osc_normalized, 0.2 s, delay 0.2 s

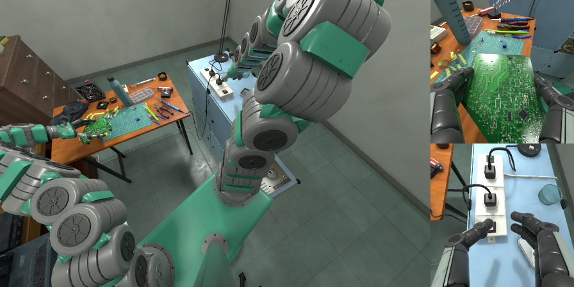R 445 -598 969, 54 -28 -79, -29 -95 14, 29, tips 0 -24 145, 12 22 146, -12 22 147. L 769 92 845, 0 -81 -59, -100 1 -1, 102, tips 0 62 145, 12 -55 147, -12 -58 147. Camera -3 -46 1474, 36 -35 -87, -70 -71 0

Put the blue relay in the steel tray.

[0.179, 0.221, -0.002, -0.022, -0.025, 0.073, 0.55, 0.000, 0.000, 0.000, 0.000, 0.000, 0.000, 0.000, 0.000, 0.000, 0.000, 0.000, 0.000, 0.000, 0.000, 0.000, -0.37, 0.000, 0.000, 0.000, 0.000, 0.000, 0.000, 0.000, 0.000, 0.000]
